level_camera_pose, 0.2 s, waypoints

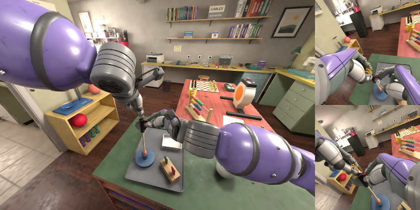R -40 279 313, -81 53 24, 27 -1 96, 0, tips 16 42 124, 22 52 124, 2 53 124, -10 40 61. L -65 233 316, 21 97 10, 40 0 -91, 9, tips 16 -33 124, 25 -56 126, 7 -58 125, -10 -40 58. Base. Camera 1311, 0 53 85, 100 0 0
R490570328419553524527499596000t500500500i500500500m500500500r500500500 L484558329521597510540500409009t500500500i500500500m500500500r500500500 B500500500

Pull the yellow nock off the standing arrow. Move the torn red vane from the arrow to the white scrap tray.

R490572328420555523528500596000t503529486i498487494m503486492r500501497 L484557329521597509540500409000t502481493i497512495m499510495r500500499
